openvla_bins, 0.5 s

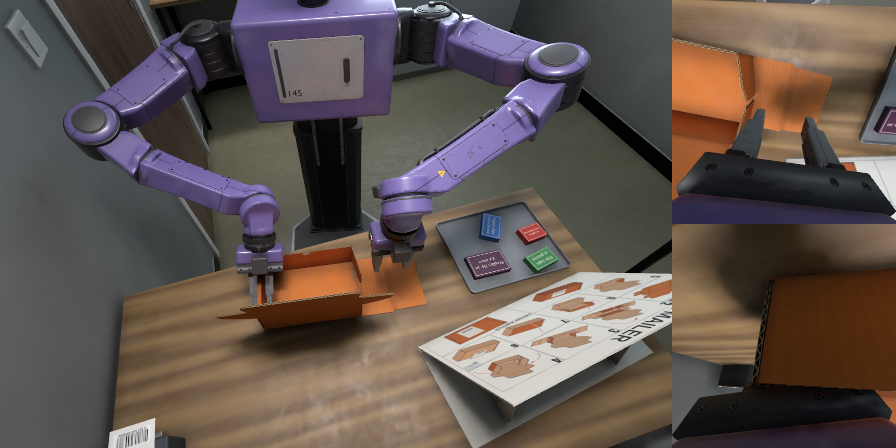R -164 167 760, -2 96 27, 98 -3 17, 21. L 114 79 716, 1 58 82, 99 -11 7, 51. Base. Camera 1579, -5 -57 -82

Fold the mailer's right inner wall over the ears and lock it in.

128 131 132 128 128 128 51 161 153 169 128 129 129 255 128 128 128
